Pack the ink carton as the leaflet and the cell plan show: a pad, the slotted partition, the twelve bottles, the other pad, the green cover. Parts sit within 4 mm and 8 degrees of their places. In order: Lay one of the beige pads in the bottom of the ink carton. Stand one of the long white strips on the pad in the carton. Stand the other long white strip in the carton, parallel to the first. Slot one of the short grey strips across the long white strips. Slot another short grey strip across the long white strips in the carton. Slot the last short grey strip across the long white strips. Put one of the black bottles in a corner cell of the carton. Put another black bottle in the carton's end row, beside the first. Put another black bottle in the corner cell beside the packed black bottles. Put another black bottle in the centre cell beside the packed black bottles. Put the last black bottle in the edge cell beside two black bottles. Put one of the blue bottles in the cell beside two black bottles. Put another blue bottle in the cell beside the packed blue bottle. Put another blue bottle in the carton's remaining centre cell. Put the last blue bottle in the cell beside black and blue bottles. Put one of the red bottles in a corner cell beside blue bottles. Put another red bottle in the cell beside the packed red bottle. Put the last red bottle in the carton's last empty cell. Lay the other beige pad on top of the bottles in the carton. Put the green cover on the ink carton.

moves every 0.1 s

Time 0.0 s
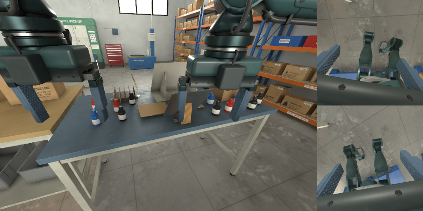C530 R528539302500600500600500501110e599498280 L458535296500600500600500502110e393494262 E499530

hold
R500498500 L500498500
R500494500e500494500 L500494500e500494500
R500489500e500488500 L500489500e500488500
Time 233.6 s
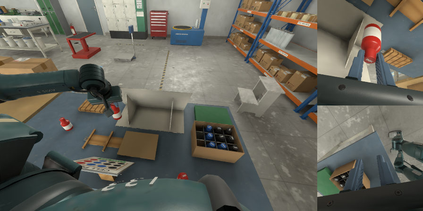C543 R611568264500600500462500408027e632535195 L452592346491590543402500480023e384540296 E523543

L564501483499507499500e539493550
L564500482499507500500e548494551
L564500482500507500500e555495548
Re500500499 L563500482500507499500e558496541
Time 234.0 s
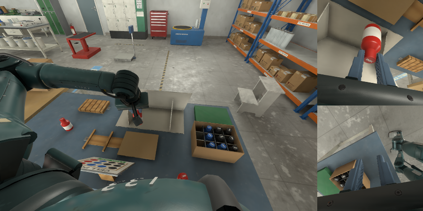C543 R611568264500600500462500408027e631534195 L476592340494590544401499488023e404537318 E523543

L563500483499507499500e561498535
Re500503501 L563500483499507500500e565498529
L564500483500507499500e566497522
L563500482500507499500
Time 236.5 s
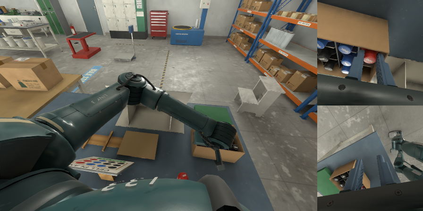C543 R611567264500600500462500408027e631534195 L549622321507590543401500515023e479553326 E523543

L499508500
L499506500
L499505500
hold
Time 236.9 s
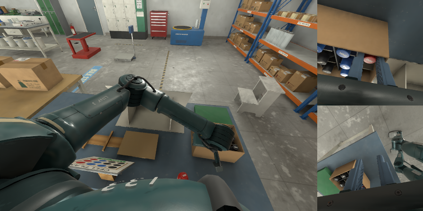C543 R611567264500600500462500408027e632534195 L549624321507590543401500515023e480555326 E523543

hold
L500503500499500501510
L500501500499500501504
hold
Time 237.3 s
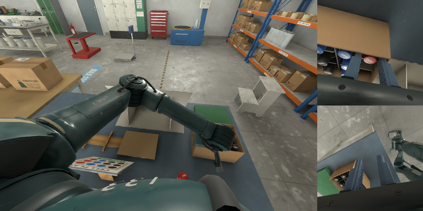C543 R611567264500600500462500408027e631534195 L550624321507590543401500516030e480555325 E523543

hold
L500499500
hold
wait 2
L500489500
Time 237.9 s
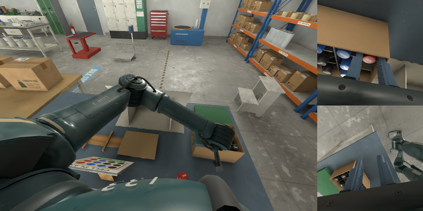C543 R611567264500600500462500408027e631534195 L549624321506590543401500515027e480555325 E523543

L499478500
L495471501e493480506
L488470504500500500515
L472476507499503500500
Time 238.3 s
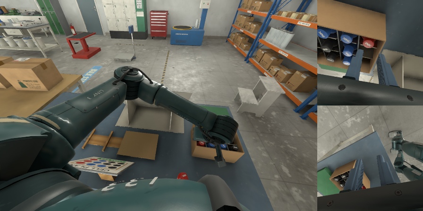C543 R611567264500600500462500408027e631534195 L547613321507590543401500515032e477548328 E523543

L454486509497506501500
L443491512496508501500
L439492513496508501500
L437493513496508502500e425487501
